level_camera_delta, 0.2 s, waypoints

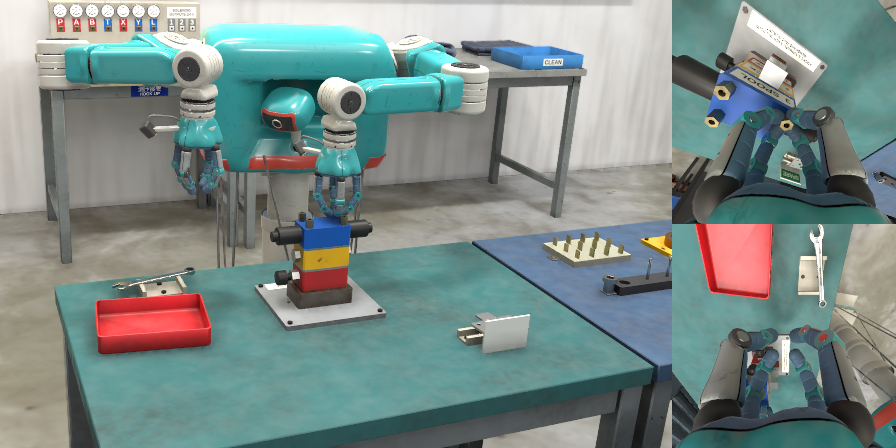R -224 477 1504, -1 100 1, 38 0 93, 22, tips 0 -18 123, 18 0 123, 0 17 123, -18 0 123. L 27 529 1549, 0 100 0, -17 0 99, 7, tips 0 13 122, 9 0 122, 0 -7 122, -11 0 122. Base. Camera 707, 2 34 94, 100 -5 0

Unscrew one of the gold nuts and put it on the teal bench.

R500499501500500500501t500500500i501500500m500500500r499500500 L501498502499438500493t500485491i481500487m500516489r519500488 B500500500
